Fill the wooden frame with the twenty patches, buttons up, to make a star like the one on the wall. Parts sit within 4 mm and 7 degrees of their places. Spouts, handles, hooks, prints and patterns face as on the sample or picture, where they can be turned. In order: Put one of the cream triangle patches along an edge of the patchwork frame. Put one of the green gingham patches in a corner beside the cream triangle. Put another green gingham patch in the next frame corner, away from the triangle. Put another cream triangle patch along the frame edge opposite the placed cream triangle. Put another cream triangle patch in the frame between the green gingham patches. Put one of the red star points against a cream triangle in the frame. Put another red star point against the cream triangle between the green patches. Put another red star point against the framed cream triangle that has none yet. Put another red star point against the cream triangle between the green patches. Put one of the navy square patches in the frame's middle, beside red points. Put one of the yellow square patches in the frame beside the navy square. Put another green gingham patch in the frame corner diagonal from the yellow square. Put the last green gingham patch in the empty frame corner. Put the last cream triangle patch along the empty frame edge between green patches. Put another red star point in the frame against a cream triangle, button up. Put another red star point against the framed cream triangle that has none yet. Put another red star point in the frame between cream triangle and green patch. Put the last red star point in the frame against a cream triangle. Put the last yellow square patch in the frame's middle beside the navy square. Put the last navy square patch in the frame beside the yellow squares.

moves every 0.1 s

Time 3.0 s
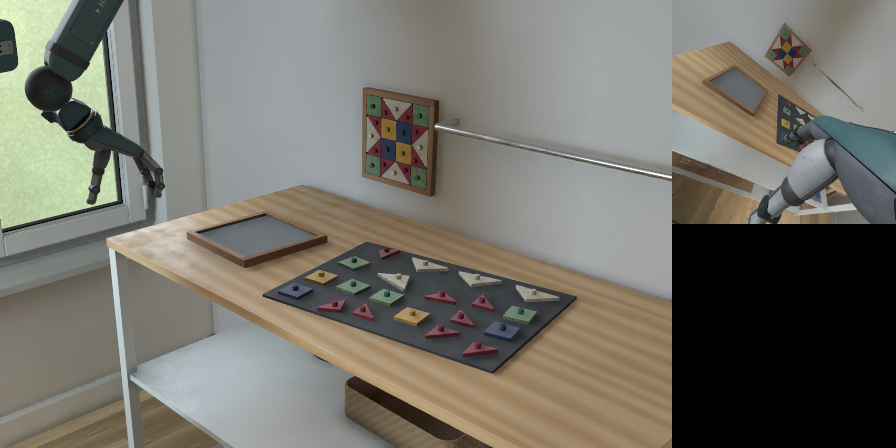C520 R401619615500600501589500546096t515488623i521606624m504606625e415488618

hold
Rm500498500
Ri498500500m500481499
Ri496500500m500456485
Ri495500500m501446462
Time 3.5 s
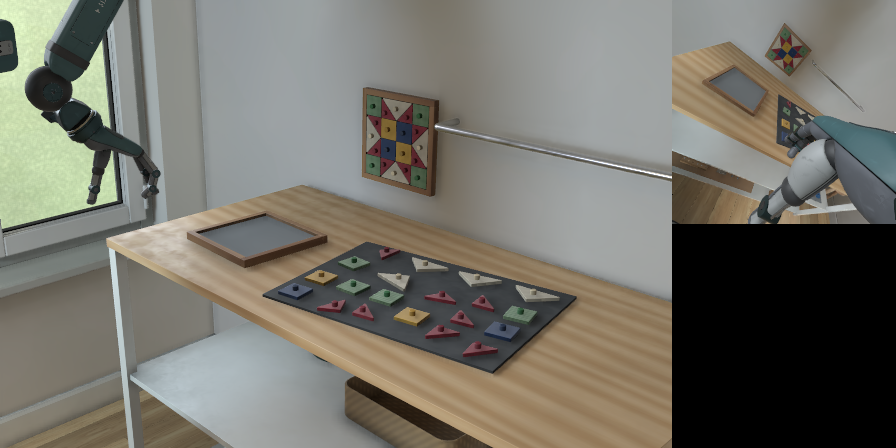C520 R401619615500600501589500546085t515488623i518605624m504571617e415488618

Rm502460457
Ri498500500m502483470
hold
Rm500499494
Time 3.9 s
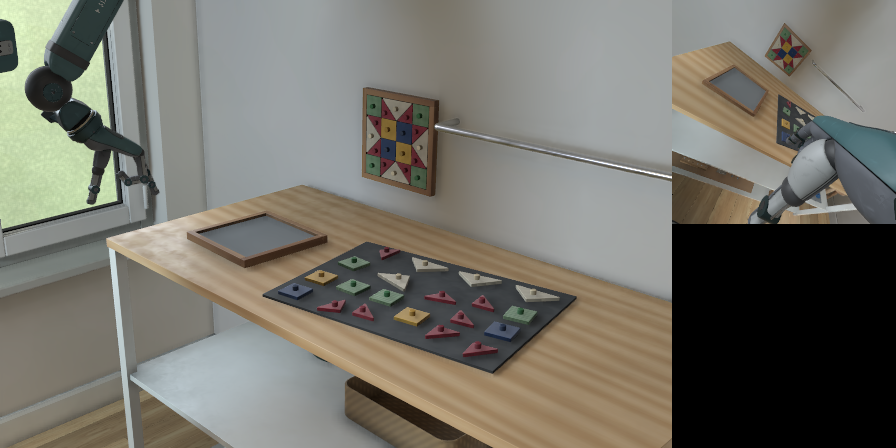C520 R401619615500600501589500546071t515488623i516605624m506543579e415488618

Rt500501500i500499500m500500495
R500499505500498500500t500512501i500489501
R499497512500496500500t500513501i500487501
R498494525500492500500t500514501i500485501
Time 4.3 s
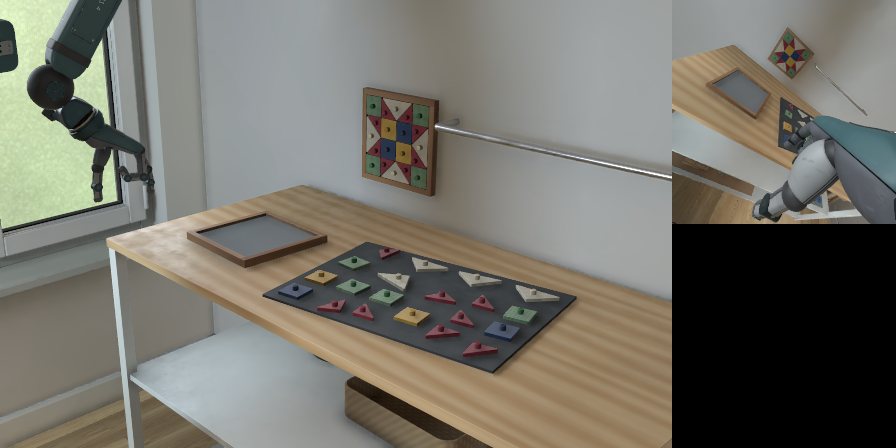C520 R400618618500600501587500549054t515499624i516593625m506544574e413487620

R497490538500487500500t500513500i500486500
R497486550500484500500t500513500i500487500
R496483559500482500500t500513500i500488500
R495479564500483500500t500511500i500488500
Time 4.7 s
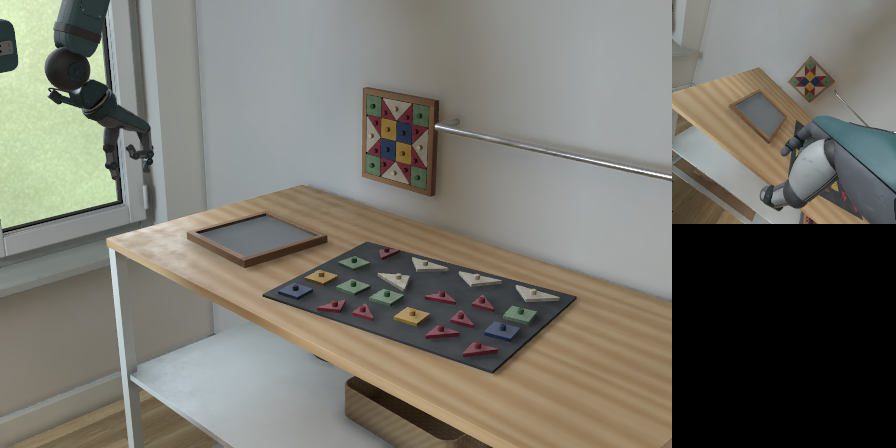C520 R400612640500600500573500568030t515515625i516576625m506544574e400476631

R494477566500484500500t500510500i500488500
R494474565500486500500t500509500i500495500
R494471562500488500500t500508500i500496500
R495461554501490500500t500505499i500492499m500500499
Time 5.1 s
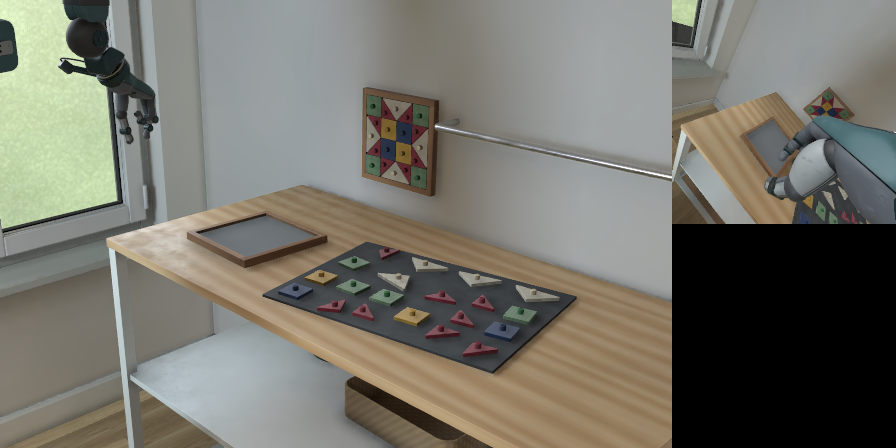C520 R398601665500600500558500581015t515526625i516568625m506544574e383461636

R496451541501493500500t500503500i500498500m500500501
R497442525500496500500t501509498i501492498m500500499
R498436511500498500500t500500501i500502500m500500501
R498434502t499498500
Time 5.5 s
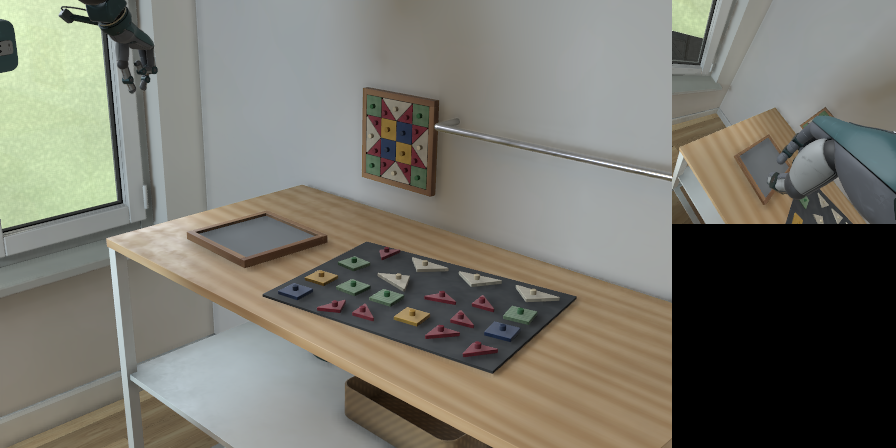C520 R397576675500600500554500584008t516530624i516563625m506543574e370443624

R499435499t499496501i499504501
R499444500
R500458500
R500475501
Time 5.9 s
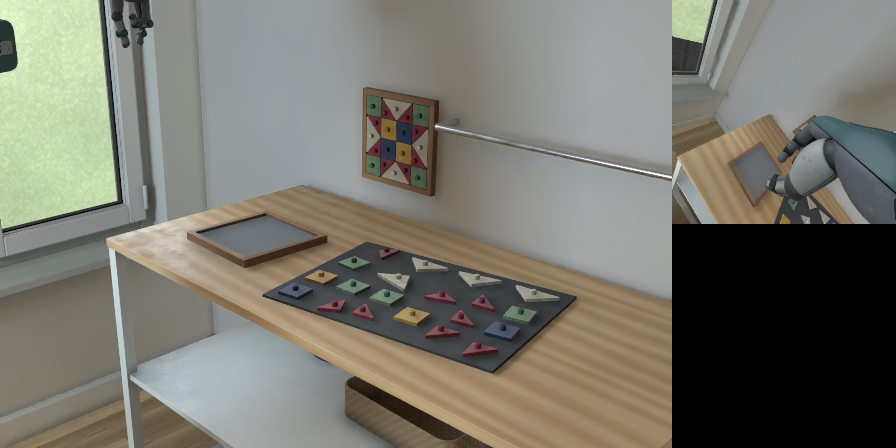C520 R397555674500600500554500584012t515527625i515566625m506543575e358431606

hold
hold
R501500500
hold
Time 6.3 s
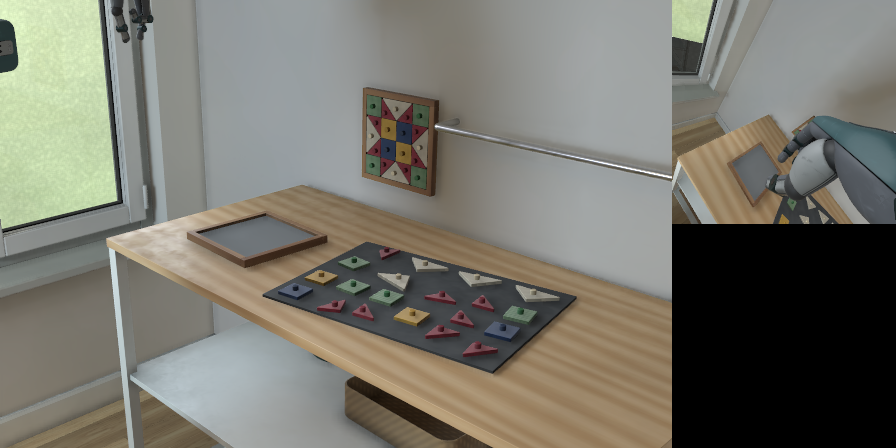C520 R397554674500600500554500584012t515527625i515566625m506543575e357430604

R500500500
B500500496
B500500489
B500500481
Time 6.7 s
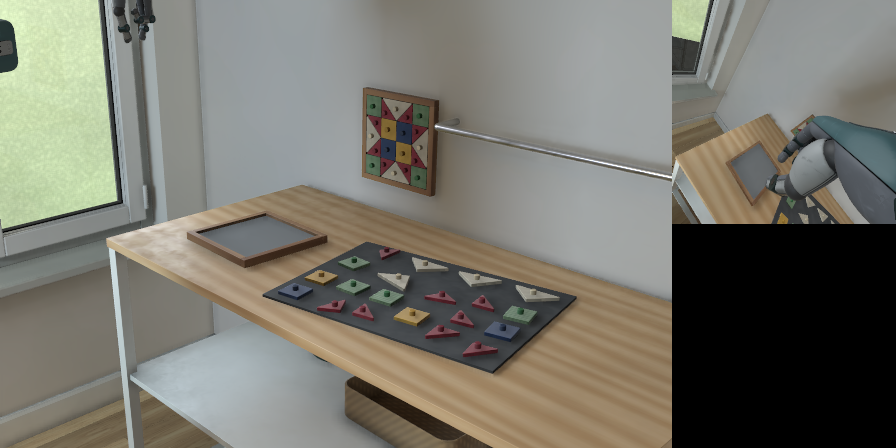C520 R399554673500600500555500583012t515527625i515566625m506543575e357430604

B500500473
R501500499 B499500466
B499500459
B499500453
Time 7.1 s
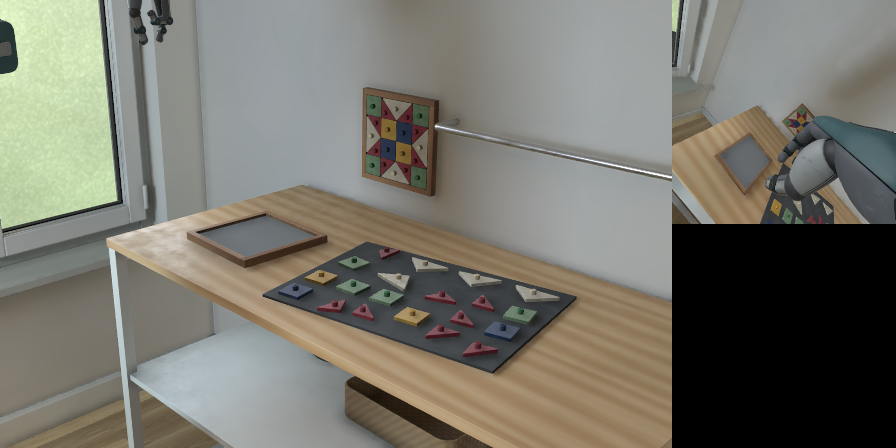C520 R410554666500600500564500577012t515527625i515566625m506543575e361430601

B500500447
B499500441
R501500500 B499500435
B499500430
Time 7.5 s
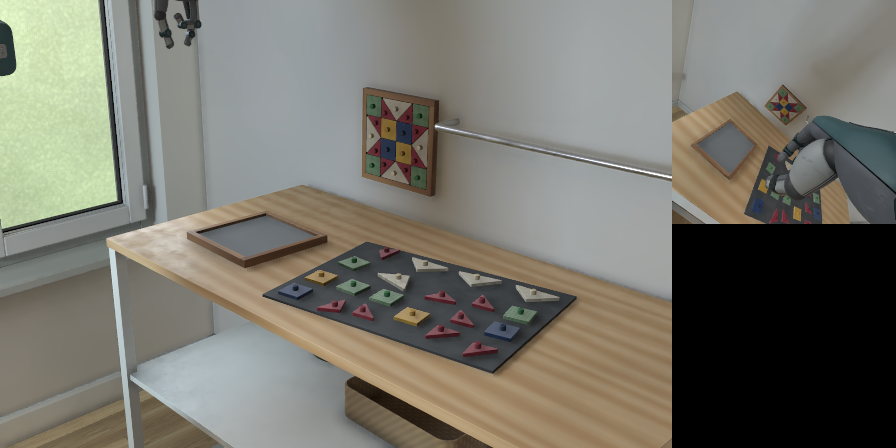C520 R426554651500600500576500565012t515527625i515566625m506543575e366430596

B499500426
B499500422
B499500418
R500500499 B499500416
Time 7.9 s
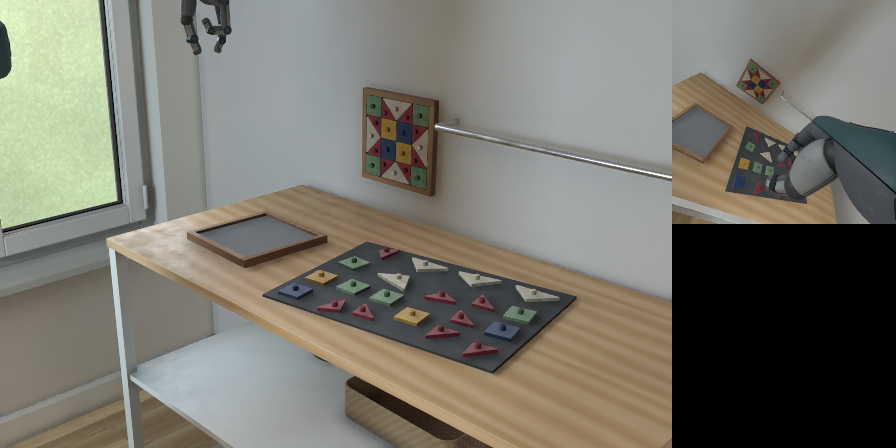C520 R442554627500600500589500546012t515527625i515566625m506543575e371430588

B499500414
B499500412
B499500411
B499500412
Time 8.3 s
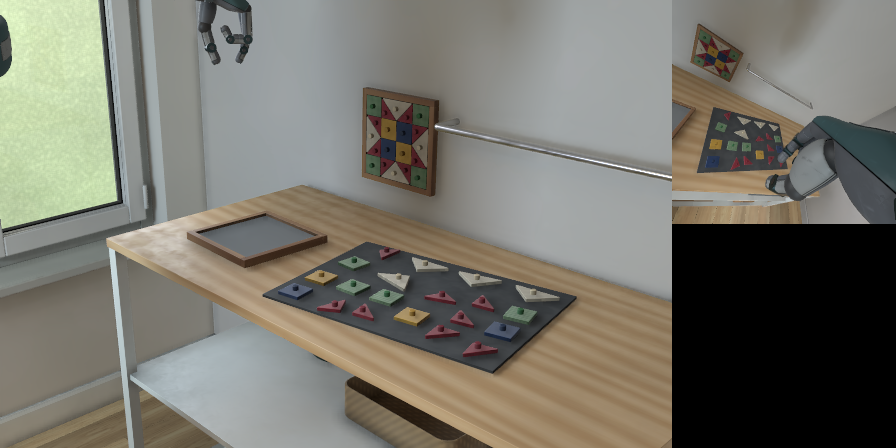C520 R454554598500600500598500522012t515527625i515566625m506543575e375430578

B499500412
B499500413
B499500415
B499500418
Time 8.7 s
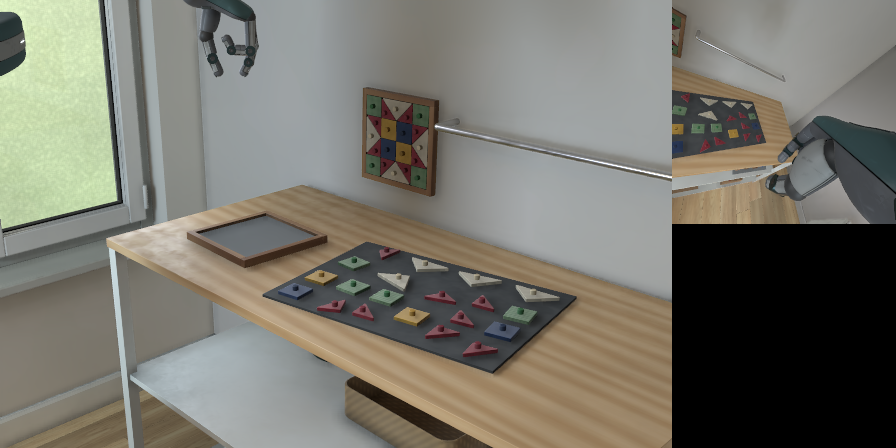C520 R458554567500600500600500497012t515527625i515566625m506543575e377430567

B499500422
B499500425
B499500429
B499500434
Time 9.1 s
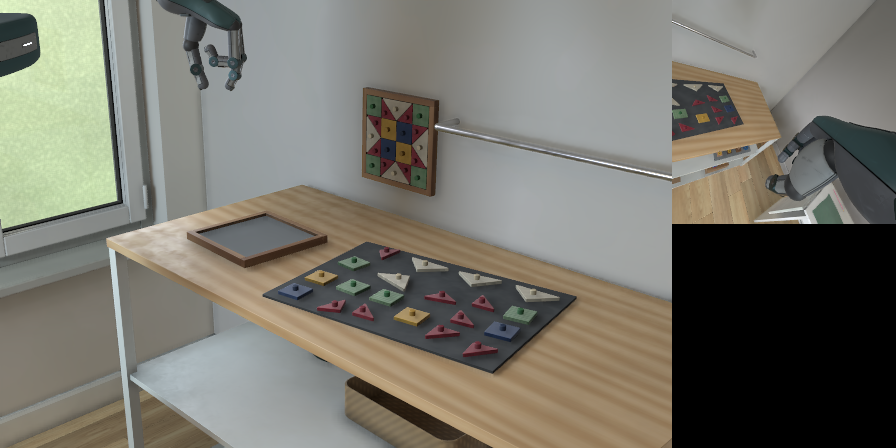C520 R455554541500600500597500476012t515527625i515566625m506543575e375430557

B499500440
B499500446
B499500452
B499500458
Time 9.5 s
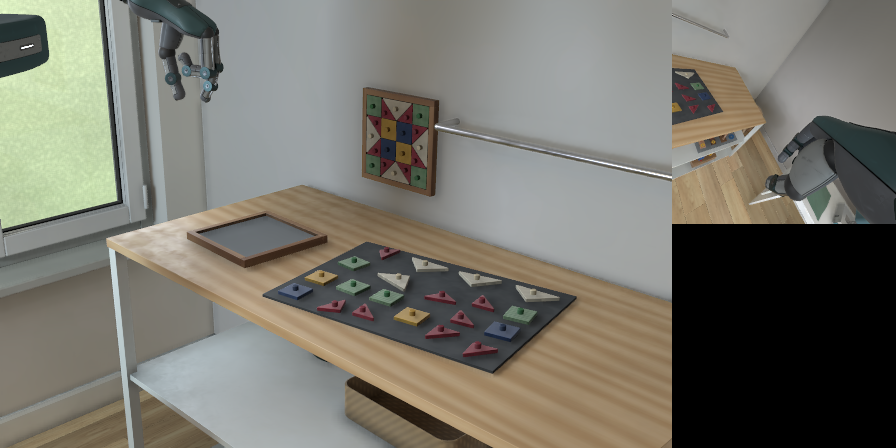C520 R449554522500600500592500461012t515527625i515566625m506543575e373430551

R500500500 B500500465
R500500501 B500500473
B500500480
B499500487
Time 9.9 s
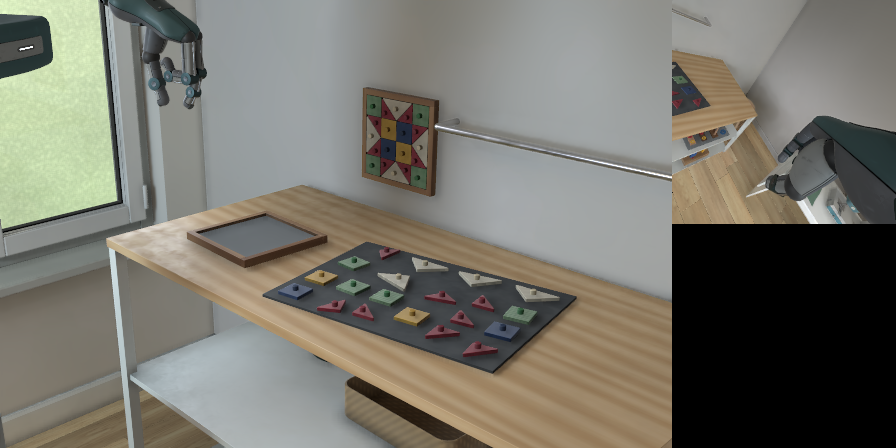C520 R446554514500600500589500455012t515527625i515566625m506543575e372430547

B500500494
B505500499
B514500500
B524500498
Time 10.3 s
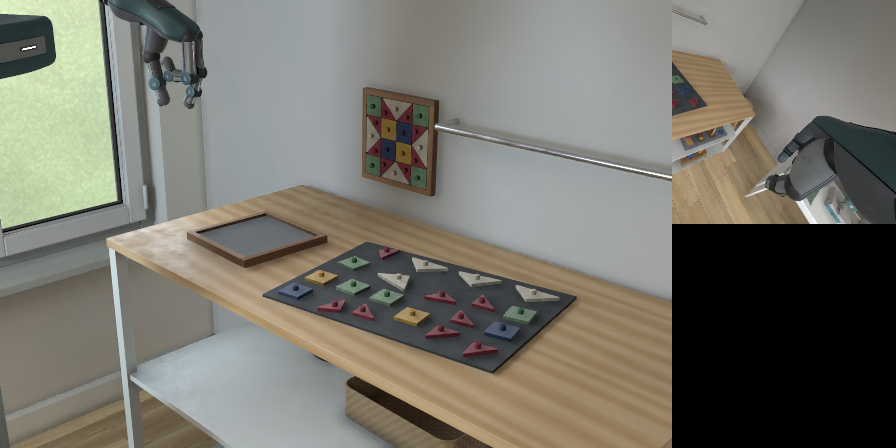C520 R448553512500600500589500454012t515527625i515566625m506543575e373430546

R504501499 B534500497
B543500496
B551500495
B558500494
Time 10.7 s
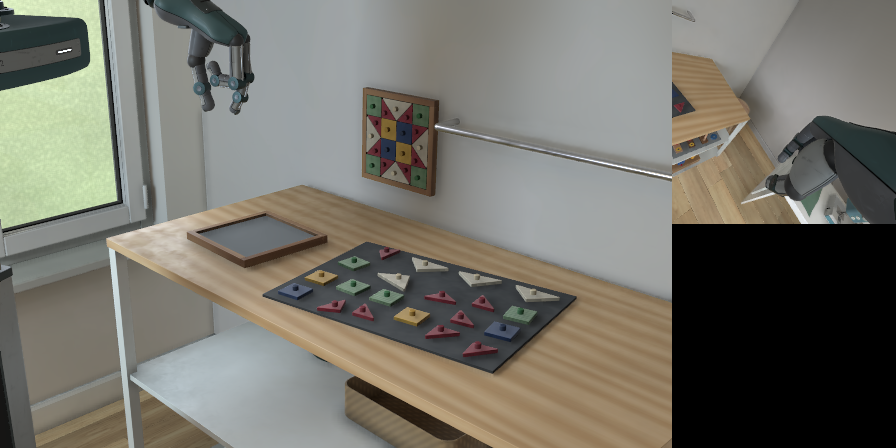C520 R464553503500600500588500453012t515527625i515566625m506543575e389430539

B563500493
B567500493
B571499492
B573499492
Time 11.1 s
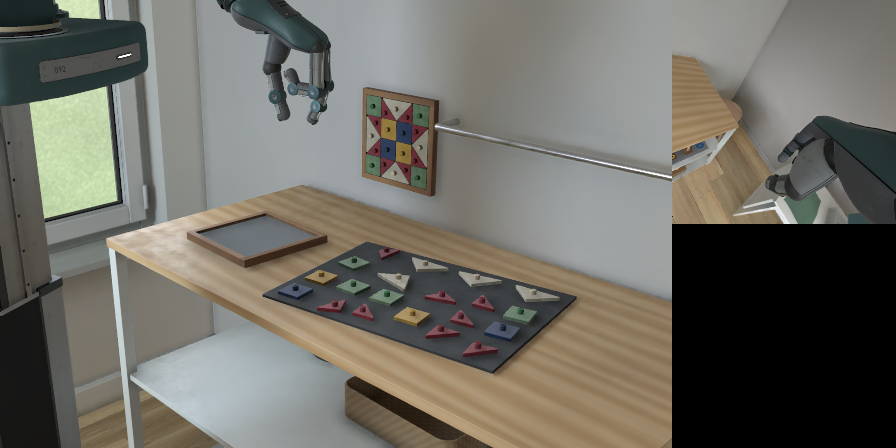C520 R489554489500600500587500451012t515527625i515566625m506543575e413430527

B572499493
B570500495
B568500494
B564500494
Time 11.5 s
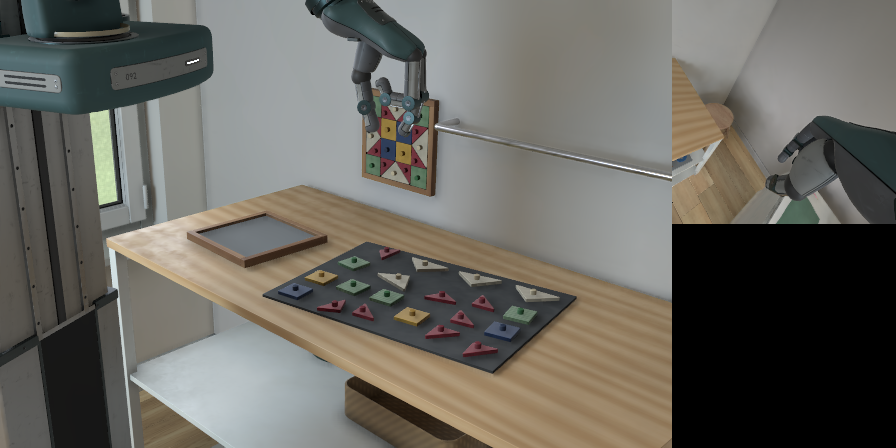C520 R514554475500600500586500450012t515527625i515566625m506543575e439430513

R499500500 B558500493
B550500494
B542500495
B534500496
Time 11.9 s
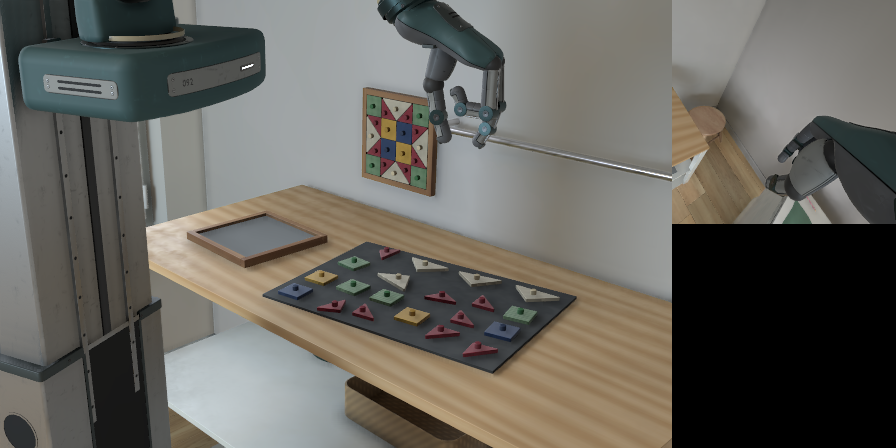C520 R532554464500600500586500448012t515527625i515566625m506543575e458430503

B524500497
B514500498
B505500501
B501500507
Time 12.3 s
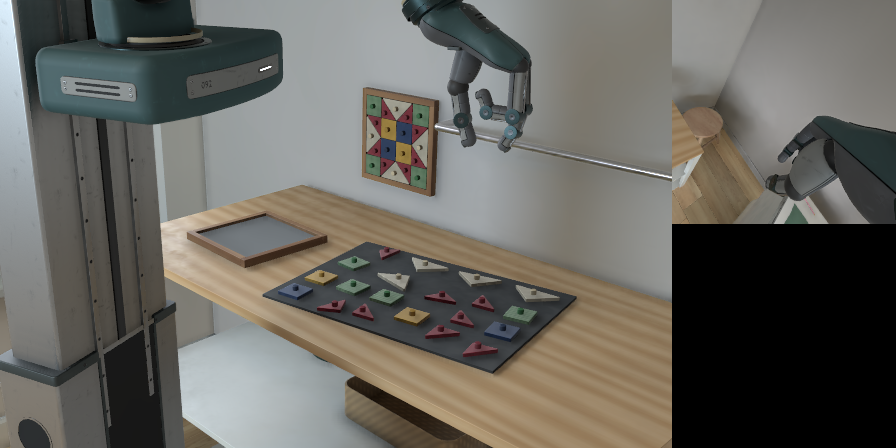C520 R536554461500600500585500448012t515527625i515566625m506543575e465430500

B501500515
B503500525
B504500534
R501500500 B505500542
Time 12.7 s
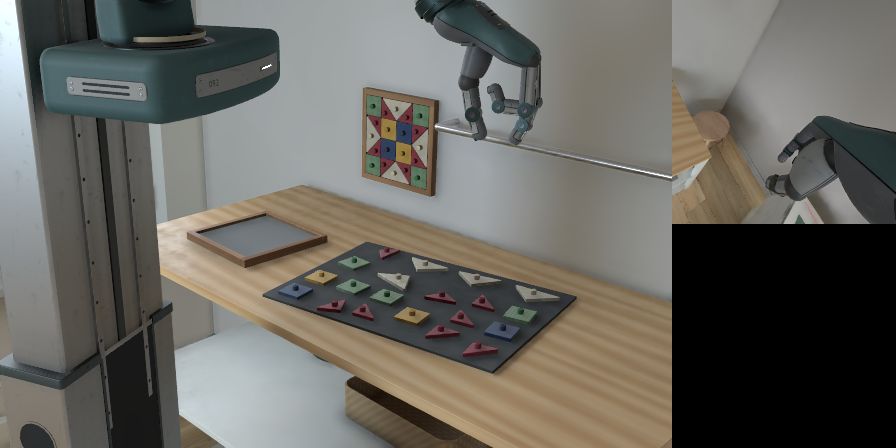C520 R542554469500600500589500455012t515527625i515566625m506543575e467430502

B506500549
R500499501 B507500556
R501500501500499500500 B507500564
B508500570
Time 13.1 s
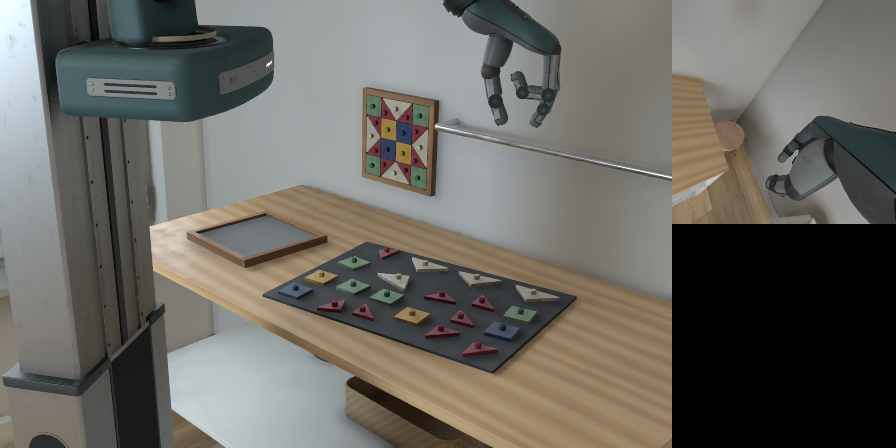C520 R551554488500600500596500471012t515527625i515566625m506543575e472430507

B509500574
B509501578
B510501582
B510501585
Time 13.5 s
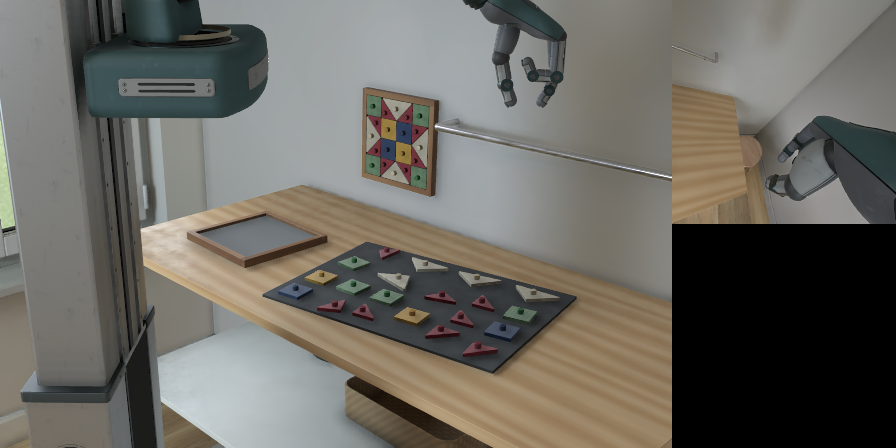C520 R559554516500600500600500494012t515527625i515566625m506543575e477430516

B510501586
B510501587
B510501586
B510501584
